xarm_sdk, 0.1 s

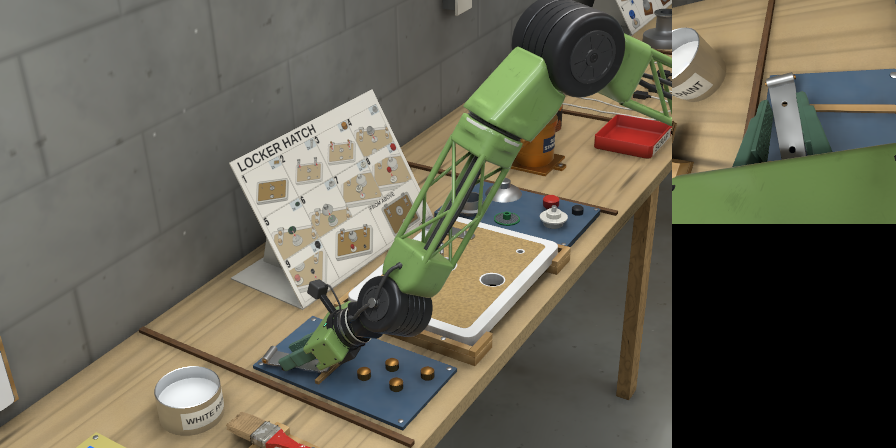R 1080 143 24, 70 -41 -59, -50 -87 1, 31. Base. Camera 1112 1419 979, -9 -87 -48, -99 14 -7
arm.set_servo_cartesian([1080.3, 142.7, 24.4, 179.3, -54.0, -29.3])
arm.set_gripper_position(255)
base.move(0.0, 0.0, 0.0)

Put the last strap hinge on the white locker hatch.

arm.set_servo_cartesian([1078.9, 142.0, 29.4, 179.4, -54.0, -29.4])
arm.set_gripper_position(3)
base.move(-0.1, 0.0, 0.0)
